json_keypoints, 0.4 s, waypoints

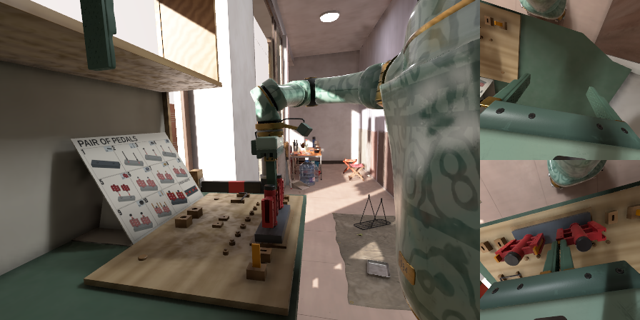R 375 -224 929, -1 0 -100, 5 100 0, 4. L 460 268 1141, 0 0 -100, 0 100 0, 110. Base. Camera 299 397 1078, 24 -96 -13, -97 -24 -5
{"right": {"points": [376.3, -224.0, 1049.3, 374.5, -236.3, 929.4, 375.6, -212.0, 929.3]}, "left": {"points": [459.7, 268.2, 1261.4, 459.7, 333.1, 1141.4, 459.8, 203.1, 1141.4]}, "base": [0.0, 0.0, 0.000]}

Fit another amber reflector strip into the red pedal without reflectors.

{"right": {"points": [376.8, -223.8, 1048.8, 374.1, -245.3, 928.8, 376.1, -201.9, 928.9]}, "left": {"points": [460.0, 268.2, 1261.3, 459.9, 333.1, 1141.2, 460.0, 203.1, 1141.3]}}
